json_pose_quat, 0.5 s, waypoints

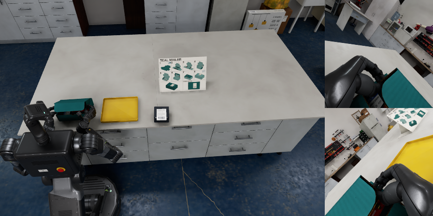R 497 -96 116, 85 47 -23, 48 -88 0, 2, tips 13 38 124, 23 55 125, 6 55 125, -10 43 56, -22 42 51. L 496 143 116, 86 -46 -24, -47 -88 -1, 2, tips 13 -38 124, 23 -55 125, 7 -55 125, -10 -43 56, -22 -42 51. Base. Camera -705 -598 1466, 65 -5 -76, -8 -100 0
{"right": {"position": [0.497, -0.096, 0.116], "rotation": [0.153, -0.760, -0.195, -0.601], "gripper": 0.002, "thumb": [0.013, 0.038, 0.124], "index": [0.023, 0.055, 0.125], "middle": [0.006, 0.055, 0.125], "ring": [-0.010, 0.043, 0.056], "little": [-0.022, 0.042, 0.051]}, "left": {"position": [0.496, 0.143, 0.116], "rotation": [0.148, 0.763, -0.192, 0.599], "gripper": 0.002, "thumb": [0.013, -0.038, 0.124], "index": [0.023, -0.055, 0.125], "middle": [0.007, -0.055, 0.125], "ring": [-0.010, -0.043, 0.056], "little": [-0.022, -0.042, 0.051]}, "base": [0.000, 0.000, 0.000]}

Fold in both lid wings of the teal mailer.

{"right": {"position": [0.498, -0.094, 0.113], "rotation": [0.158, -0.762, -0.205, -0.594], "gripper": 0.000, "thumb": [0.017, 0.052, 0.119], "index": [0.021, 0.043, 0.120], "middle": [0.005, 0.049, 0.123]}, "left": {"position": [0.496, 0.141, 0.113], "rotation": [0.155, 0.765, -0.201, 0.592], "gripper": 0.001, "thumb": [0.013, -0.037, 0.124], "index": [0.024, -0.055, 0.125], "ring": [-0.011, -0.042, 0.056], "little": [-0.021, -0.041, 0.051]}}
